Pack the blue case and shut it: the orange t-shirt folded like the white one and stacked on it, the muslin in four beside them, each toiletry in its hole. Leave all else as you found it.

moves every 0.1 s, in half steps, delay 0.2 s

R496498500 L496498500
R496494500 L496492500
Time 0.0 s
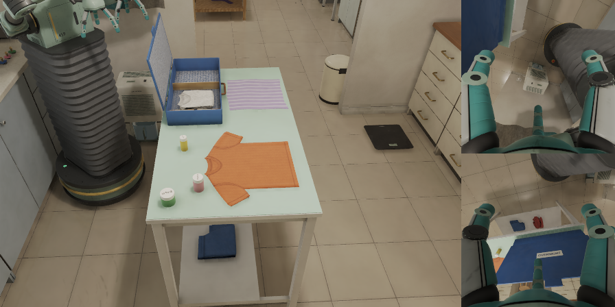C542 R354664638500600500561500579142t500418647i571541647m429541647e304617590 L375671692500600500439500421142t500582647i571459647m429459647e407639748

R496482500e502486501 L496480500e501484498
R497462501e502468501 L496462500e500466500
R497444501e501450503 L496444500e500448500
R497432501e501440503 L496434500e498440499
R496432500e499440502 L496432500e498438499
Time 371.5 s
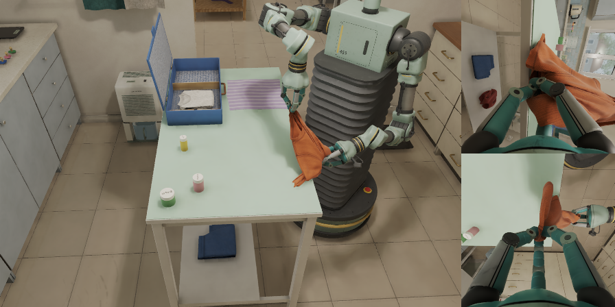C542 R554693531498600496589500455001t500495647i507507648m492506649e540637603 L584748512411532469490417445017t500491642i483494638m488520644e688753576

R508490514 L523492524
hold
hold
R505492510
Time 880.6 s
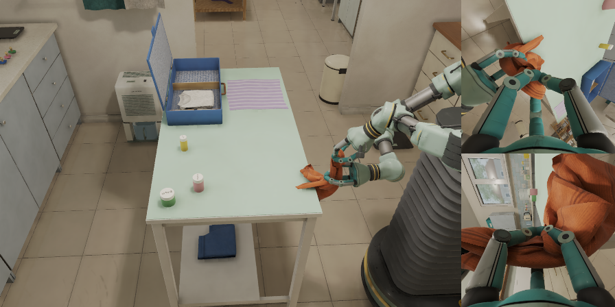C542 R587744489401511495512586450000t500491643i505500644m495500644e660729561 L591717489448584516416453473000t500507647i509503647m499492648e643647416

hold
hold
R514498500 L511496502
R522498499 L518496502
R522498499 L518496502
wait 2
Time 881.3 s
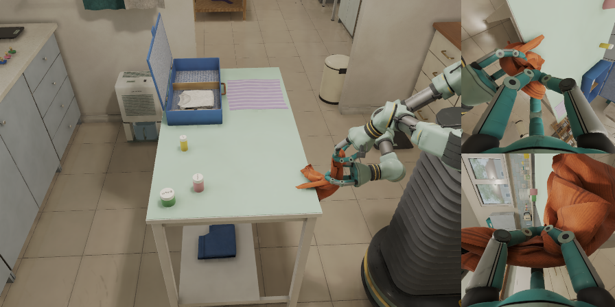C542 R588744489401511495512586450000t500491643i505500644m495500644e660730561 L592717490448584516416453473000t500507647i509503647m499492648e643646416

hold
hold
Lm531528462
hold
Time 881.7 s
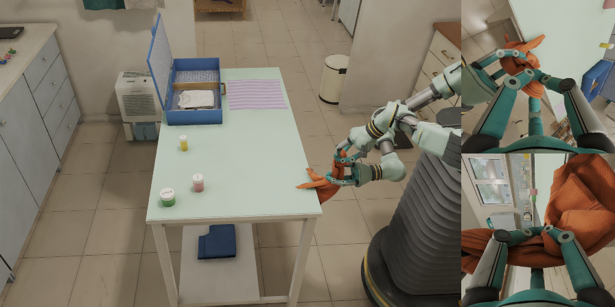C542 R589744490401511495512586450000t500491643i505500644m495500644e660730561 L593717490448584516416453473002t500506647i509505646m504491646e643646416

hold
R517496499 L509496501t500470477
R523496500 L516496501
R523496500 Lt500478483i463505469m518528472
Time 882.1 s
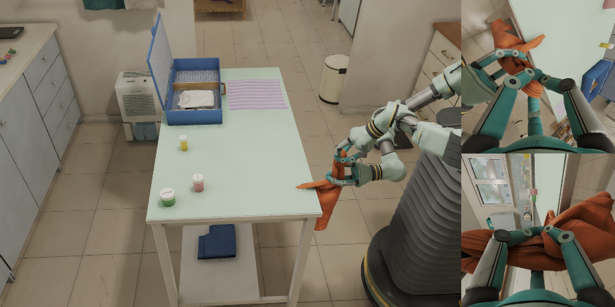C542 R589744489401511495512586450000t500491643i505500644m495500644e660730561 L593717490448584516416453473003t500503646i510507646m509491644e643646416

Lt500484487i470500477m510526481
Lt500484487i469501476m510527480
Lt500485488i465502472
R510498499 Li464502471
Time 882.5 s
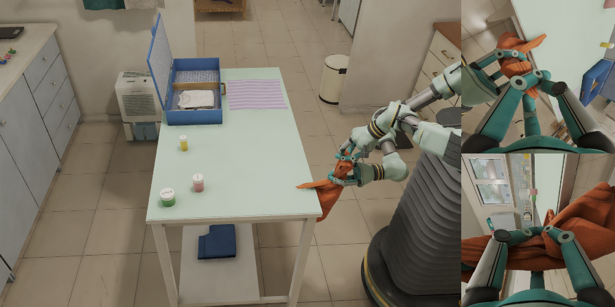C542 R591744490401511495512586450000t500491643i505500644m495500644e661731561 L594717490448584516416453473019t500490639i503517641m523491634e643646416

Lt500485487i464502470
hold
hold
hold
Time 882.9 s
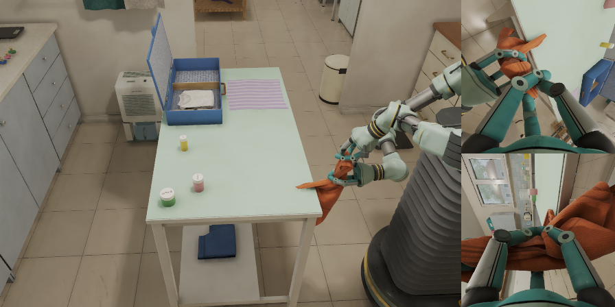C542 R591744490401511495512586450000t500491643i505500644m495500644e661731561 L594717490448584516416453473020t500488639i503517641m524491634e643646416

R517498499 L513494501
R524498499 L521494501
R526498500
hold
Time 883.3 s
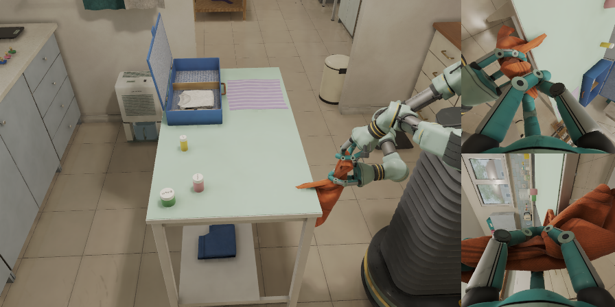C542 R591744490401511495512586450000t500491643i505500644m495500644e662731561 L595717490448584516416453473020t500488639i502516641m524491634e643646416

hold
hold
hold
R513498499
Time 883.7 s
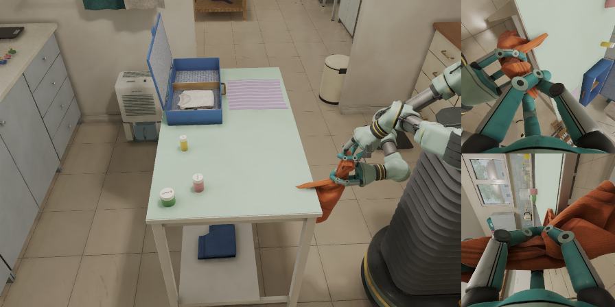C542 R593744490401510495511586450000t500491643i505500644m495500644e662732562 L596717490448584516416453473020t500488639i502517641m524491634e643645416

hold
L507494500
R520498498 L512494500
R526498500 L519494500
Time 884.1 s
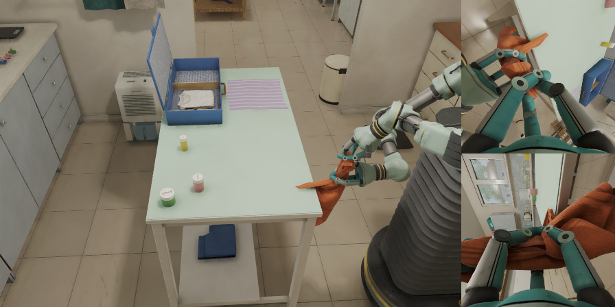C542 R593743490401510495511586450000t500491643i505500644m495500644e662732562 L596717490448584516416453473020t500488639i502517641m524491634e643645416

R528500501
L513492501
L509492501
hold
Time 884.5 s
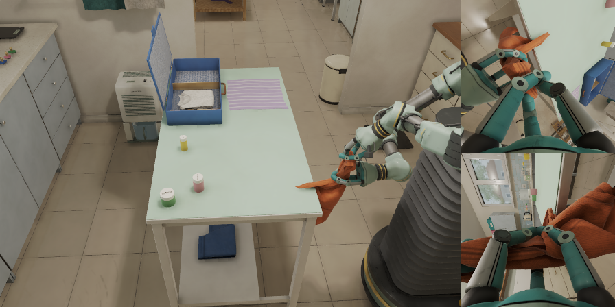C542 R594743490401510495511586450000t500491643i505500644m494500644e663733562 L598717490448584516416453473020t500488640i502517641m524491634e643645415

R517498496
hold
hold
hold
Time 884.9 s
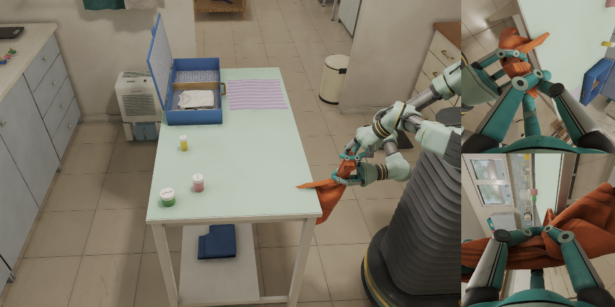C542 R594743490401510495511586450000t500491643i504500644m494499644e663733562 L598717490448584516416453473021t500488639i502517641m524491634e643645415

hold
R522500499e499498502 L511494502
R527500498 L515492502
R527498498
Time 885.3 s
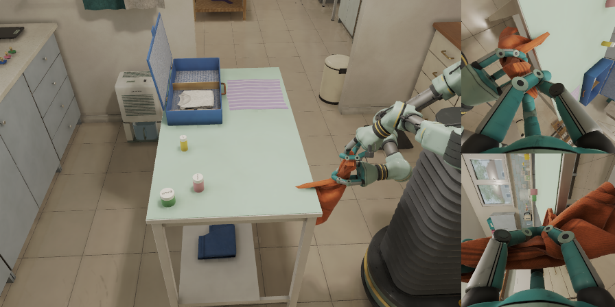C542 R594743490401510495511586450000t500491643i504500644m494500644e663733562 L598717490448584516416453473021t500488639i502517641m524491634e643645415

hold
hold
hold
hold
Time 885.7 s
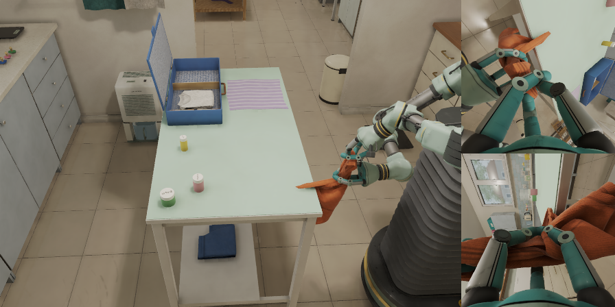C542 R596743490401510496511586450000t500491643i504500644m494499644e663733562 L599717490448584516416453473020t500488639i502517640m524491634e643644415

Li465502471
hold
R520500498
R524500499 L512492500
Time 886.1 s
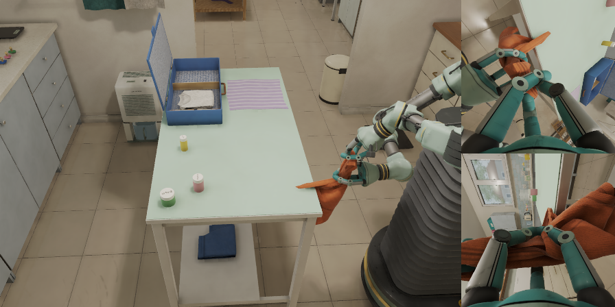C542 R596743490401510496511586450000t500491643i504500644m494499644e664733562 L599717490448584516416453473021t500488639i502517641m524491634e643644416

R529500499 L516492501
R530500497
L512490500
hold
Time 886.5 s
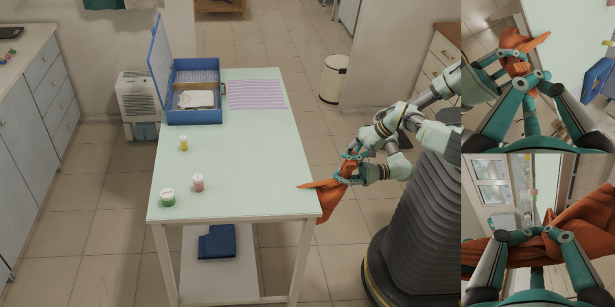C542 R596743490401510496511586450000t500491643i504500644m494499644e664733562 L600717490448584516416453473021t500488639i502517641m524491634e644644416

hold
hold
hold
hold
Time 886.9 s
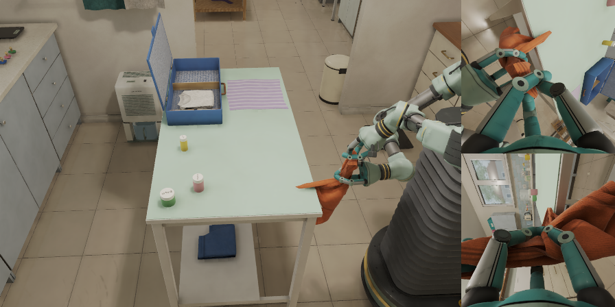C542 R597743490401510496511586450000t500491643i504500644m494499645e664733562 L601717490448584516416453473021t500488639i502517641m524491634e644644415

hold
R525502497 L512490500
R532502498 L516490501
hold
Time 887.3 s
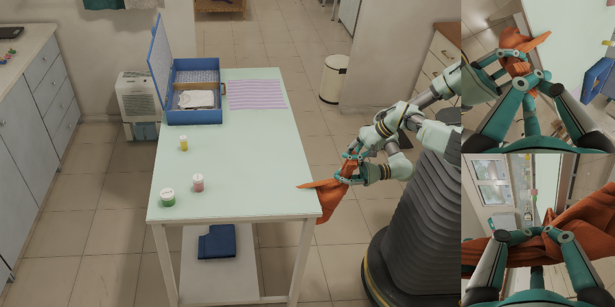C542 R597743490401510496511586450000t500491643i504500644m494499645e664733562 L601717490448584516416453473021t500487639i502517641m525491634e644644415

Rm534485468
hold
hold
hold
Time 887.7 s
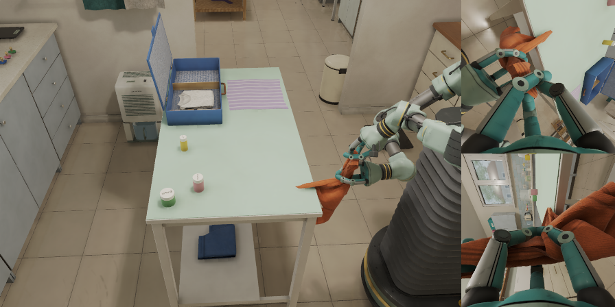C542 R598743490401510496511586450000t500491643i504500644m494499645e665734563 L602717491448584516416453473021t500488639i502517640m525491634e644644415

R524502496
hold
L508490498
R530502497 L513488499
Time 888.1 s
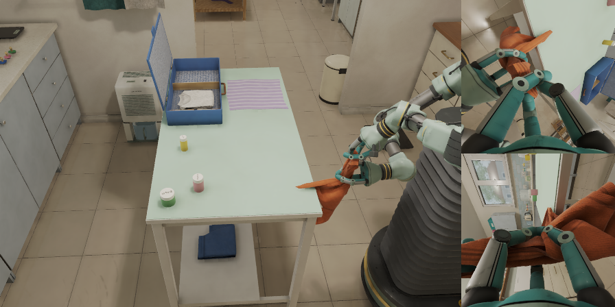C542 R598743490401510496511586450000t500491643i504500644m494499645e665734563 L602717491448584516416453473022t500487639i502518640m525491633e644644415

R534502498 L516488501
L516488501
hold
R528502496
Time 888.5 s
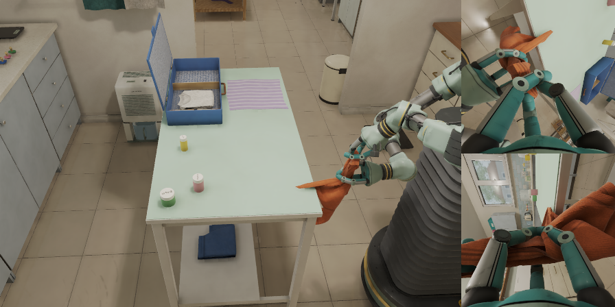C542 R599743491401510496511586450000t500491643i504500644m494499645e665734563 L603717490448584517416453473022t500487639i502518640m525491634e644643415

hold
hold
hold
hold
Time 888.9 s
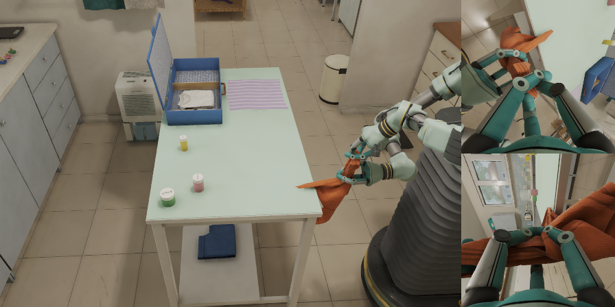C542 R599743491401510496511586450000t500491643i504500644m494499645e666735563 L603717491448584517416453473022t500488639i501518640m525491634e644643415

hold
R531504496 L512488500
R534504495 L513488501
L513488501
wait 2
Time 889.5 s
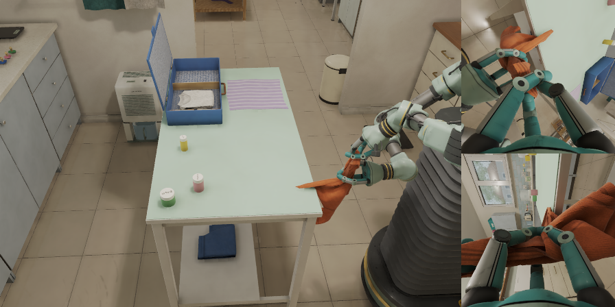C542 R600743491401510496510586450000t500491643i504500644m494499645e666735563 L603716491448584517416453473022t500487639i502518640m525491633e644643415

hold
hold
hold
hold
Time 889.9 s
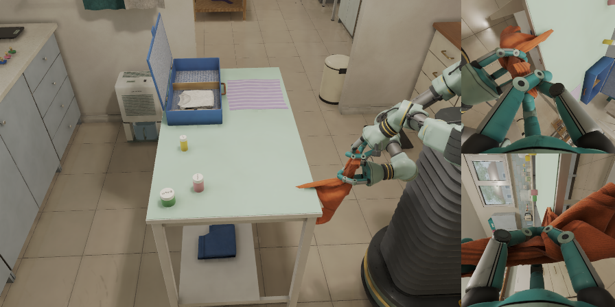C542 R600743491401510496510586450000t500491643i504500644m494499645e666735563 L604716491448584517416453473022t500487639i501518640m525491633e644643416

R533502497 L512488500
R537502497 L514488500
hold
R535504496
hold
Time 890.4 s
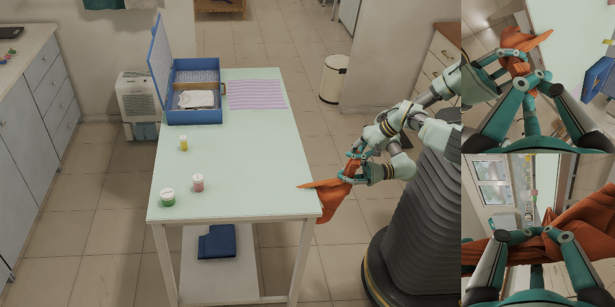C542 R600743491401510496510586450000t500491643i504500644m493499645e666735563 L604716491448584517416453473023t500487639i501518640m525492633e644643416

Rm535485467 L510488499
hold
hold
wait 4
R534504495 L512488500
